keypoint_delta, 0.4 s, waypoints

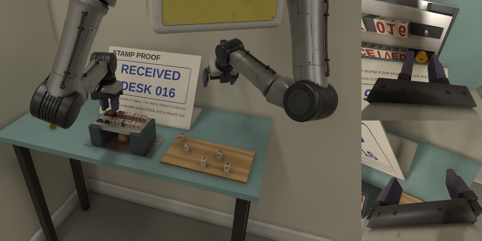R 140 461 1061, -11 82 56, 98 0 19, 94. L -266 541 999, 0 100 0, -94 0 35, 32. Base. Camera 1422, 0 52 86, 100 0 0

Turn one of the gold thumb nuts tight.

R500500500 L501515500515499494482500508
